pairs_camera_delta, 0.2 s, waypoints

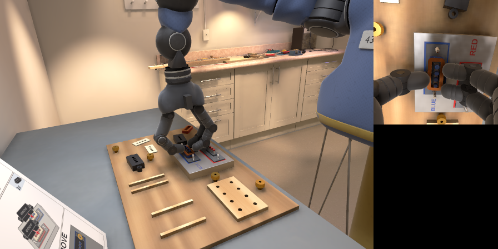R 2 65 599, 12 92 36, 91 -25 33, 15, tips 0 -20 159, 15 18 160, -15 18 160. Camera 319, -6 -93 -36

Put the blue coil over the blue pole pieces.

position x=-1 y=+0 z=+0 grip=+1 thumb thumb_x=+0 thumb_y=-1 thumb_z=+0 index index_x=+0 index_y=+1 index_z=+0 middle middle_x=+0 middle_y=+1 middle_z=+0
